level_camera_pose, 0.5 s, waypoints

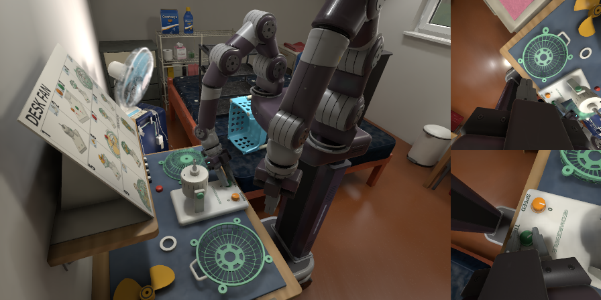R 51 691 750, 46 81 -38, -64 1 -77, 28. L 140 470 422, 1 100 0, -89 1 45, 0. Base. Camera 754, 3 58 81, 100 -6 0
R513673437546581462436501423028 L535618356501600500411501545000 B500500500

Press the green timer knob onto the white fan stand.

R513673437546581463436501423046 L535618355501600500411501545005
